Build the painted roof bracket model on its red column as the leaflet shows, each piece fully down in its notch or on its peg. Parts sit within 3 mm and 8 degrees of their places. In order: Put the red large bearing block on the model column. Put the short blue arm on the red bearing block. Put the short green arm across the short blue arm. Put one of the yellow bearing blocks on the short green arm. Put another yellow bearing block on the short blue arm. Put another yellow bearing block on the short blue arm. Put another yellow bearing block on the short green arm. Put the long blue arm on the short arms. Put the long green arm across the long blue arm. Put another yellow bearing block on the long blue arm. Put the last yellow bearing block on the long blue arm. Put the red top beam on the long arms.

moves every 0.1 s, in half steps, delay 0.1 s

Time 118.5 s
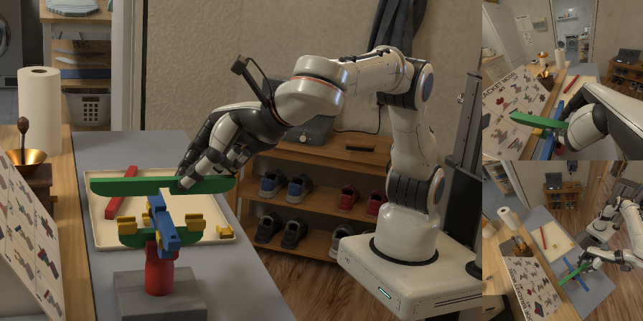C521 R485617526440578481478507597004t521548676i523583678m510564589r486561579l469559572e589584593

R500512506
R501504504
hold
hold
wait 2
Rt505522493
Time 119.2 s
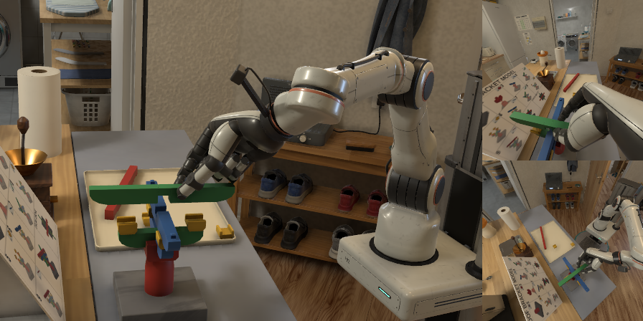C521 R485619527440577480478507597004t521548676i523583678m510564589r486561579l469559572e590584594

R501496507
hold
hold
hold
R501500504504498499500
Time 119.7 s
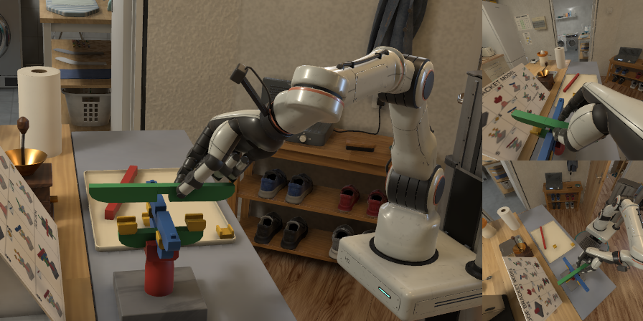C521 R485619527440577480478507597005t523548676i523583678m510564589r486561579l469559572e590584594

R501502504508496501500
R500504503510496502500
R501502502508496501500
R503500503506498500500
hold
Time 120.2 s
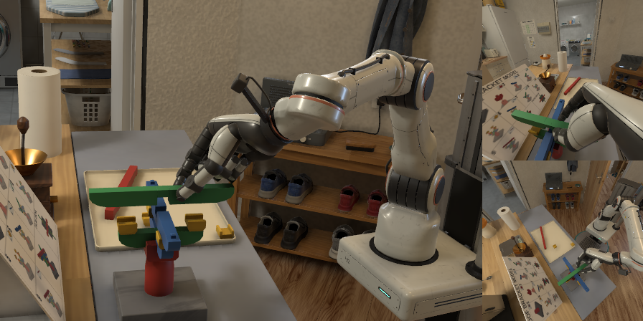C521 R485620528440579484475500597005t523548676i523583678m510564589r486561579l469559572e590584594

hold
hold
R500500503
R500504503500498500500
R500506503
R501506502
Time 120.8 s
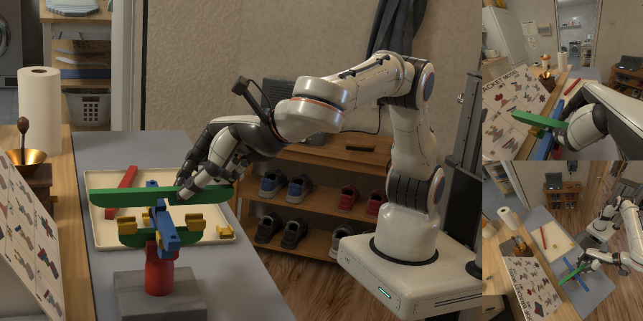C521 R485621528440579484474500597005t523548676i523583678m510564589r486561579l469559572e590584594

R503508503
R503508503
R501508504
R501508504
R501508504
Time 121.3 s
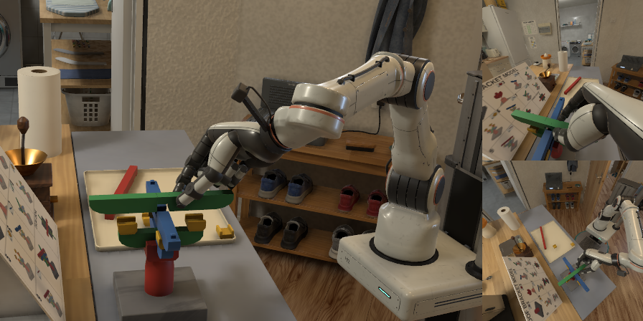C521 R485623527440579484474500597005t523548676i523583678m510564589r486561579l469559572e590584594

R503508503
R501508502t502522492
R501508502
R501510504
R501510504
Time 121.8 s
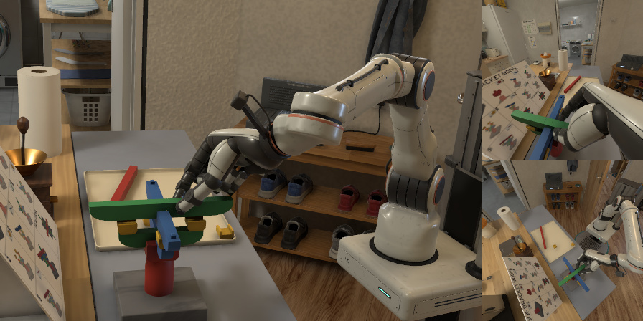C521 R485627527440579484474500597004t522548676i523583678m510564589r486561579l469559572e590584594

R501510504500498500500
R500514503
R500514503502498499500
hold
Rt500520494
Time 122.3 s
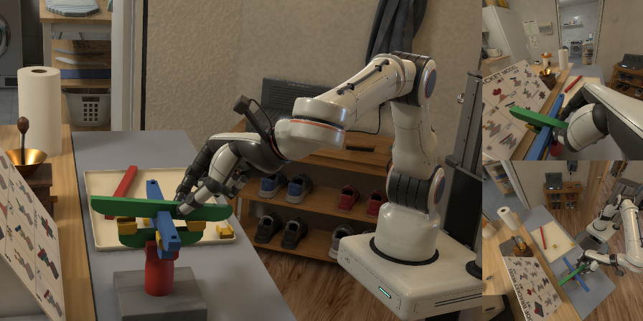C521 R485628528440578483472499596004t524549675i523584678m510564589r486561579l469559572e591583595

hold
R498506501
R497500500506500495500
R496494498511500491500
R496490498513502491500
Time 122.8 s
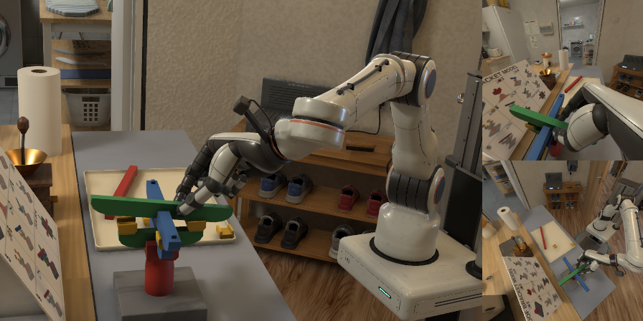C521 R485628528441579484472498596004t524548676i523583678m510564589r486561579l469559572e590583594

R500486500512502492500
R500482500507500496500
R501480502
R503480503
R503478503
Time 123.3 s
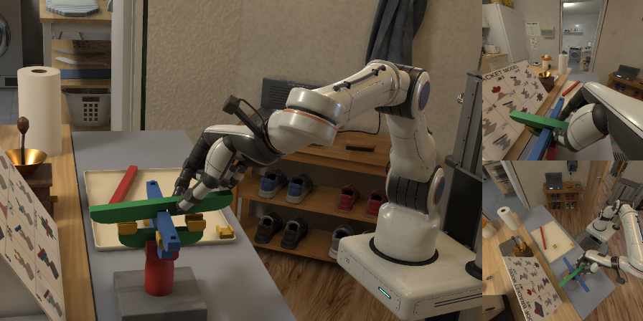C521 R485625527445583491473492596004t522548676i523583678m510564589r486561579l469559572e587588589

R500478503
R500482503
R500488503
hold
hold
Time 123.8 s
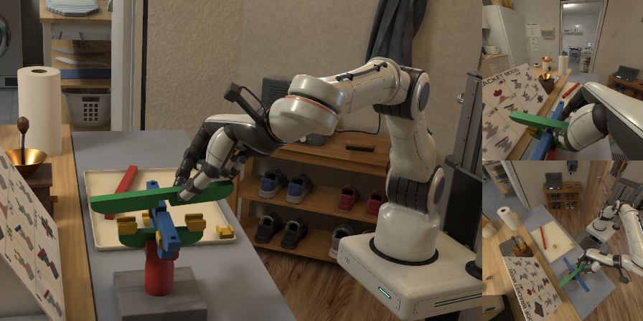C521 R485620527445583491472492596004t522548676i523583678m510564589r486561579l469559572e587588589

R503498503497504503500
R503498503491508505500
R503498503490510506500
R503496503491508505500
R501498502495504504500
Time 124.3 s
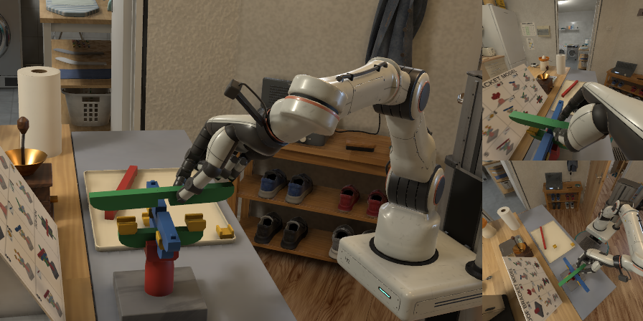C521 R485620527442581490478496598004t522548676i523583678m510564589r486561579l469559572e587588589

R503496503498502501500
R503498503
hold
hold
hold
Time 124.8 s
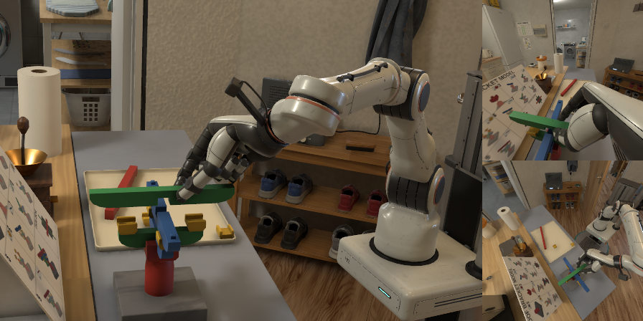C521 R485620527441580490480497598004t522548676i523583678m510564589r486561579l469559572e587588589

R501500504498500501500
R500504506
R501508504498498501500
R500506503
R503506503
R503508503
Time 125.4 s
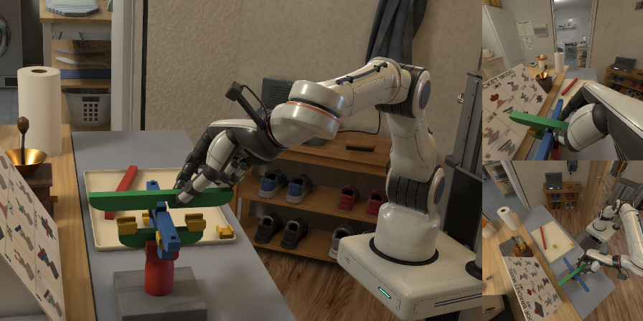C521 R485622527441580489479498598004t522548676i523583678m510564589r486561579l469559572e588587590

R501508502
R500508503
R501508504
R501508504
R503508503
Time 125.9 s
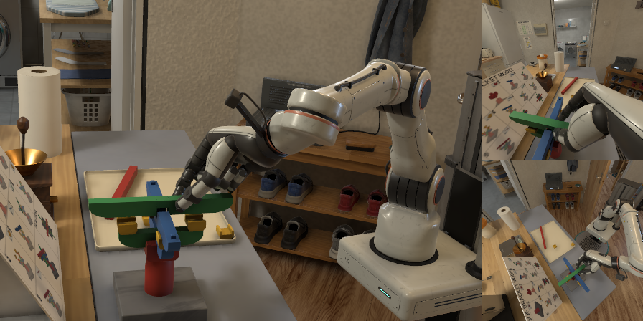C521 R485625527441580489479498598004t522548676i523583678m510564589r486561579l469559572e588587590

R503508503
R501508504
R501510504
R500510503500498500500
R498508504
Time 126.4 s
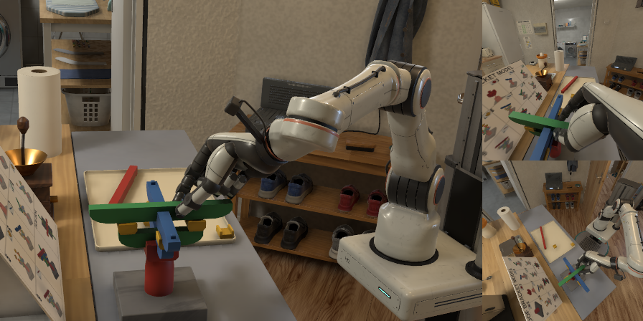C521 R485628527441580489479498598004t521548676i523583678m510564589r486561579l469559572e588587590

R500504506500498500500t503521494
R501500504
hold
hold
Rt503516495i502483494
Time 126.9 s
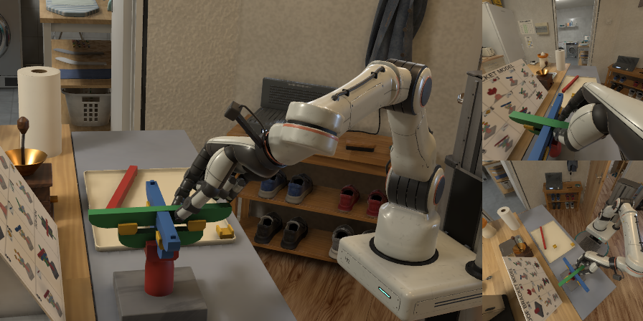C521 R484629527441580488477498597004t521548676i523583678m510564589r486561579l469559572e588586591

Rt501505498i501494498
Rt500499500i500501500
Rt500499500
Rt500499500i500502500
Rt500498500i500502500
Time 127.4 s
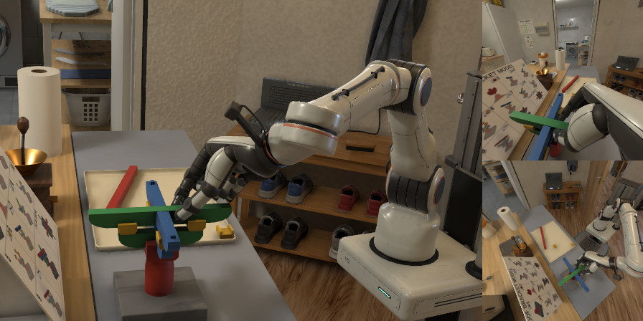C521 R484629527441580488477498597008t521546677i523585678m510564589r486561579l469559572e588586591

Rt500495500i499506500m500499502r500499502l500499502
R500494503t500489500i499512500m500500503
R500480503t500488500i499513500m500498510r500497508l501497508
R501460504m499499506r500498506l501498505
R500438516m499499510l501497505
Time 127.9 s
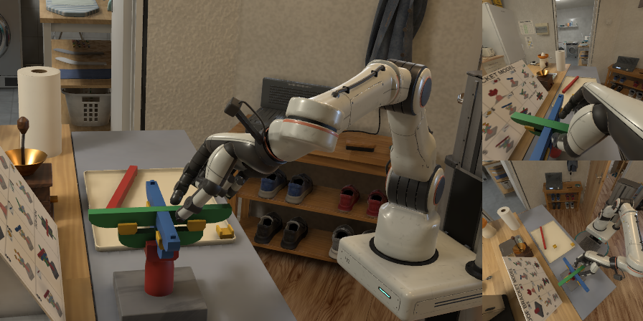C521 R484627527441580488477498597025t521534677i522598678m510563595r486558585l469556577e588586591

R493428532m499500508r500500503l501498504
R484448564498500501500r500500503
R476476592497498503500r500500503
R474502604498498504500m500500502r500500503l500501502
R476512607498500504500r500500503
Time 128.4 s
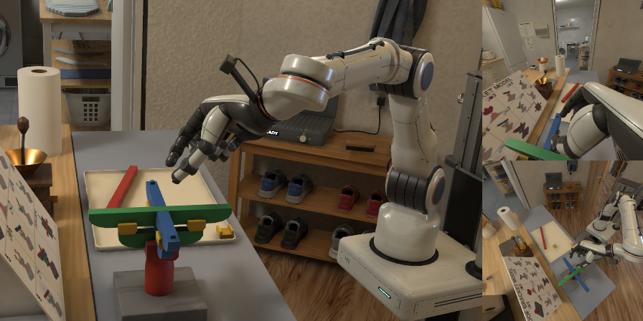C521 R480615543440579486476499597028t521532677i522601678m509562604r486558590l470554582e590580600

R478522606498500504500r500500503
R476526607r500499502l501501501
R478532603500500503500
R478538601500500503500
R478544601498500504500
